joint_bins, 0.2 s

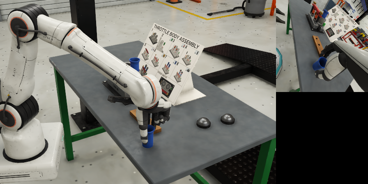R joints 25 12 107 18 83 -137, 534 -67 59, 1 3 -100, 35 94 3, 66, tips 21 23 176, 33 110 178, 9 110 178, -14 57 94, -30 55 85. Torso joints 360. Base. Camera 401 -1045 764, 9 87 -48, 99 -10 0

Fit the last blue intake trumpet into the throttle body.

128 128 128 128 128 128 113 128 132 128 128 125 128 128 125 128 128 128 128 128 128 128 128 128 128 128
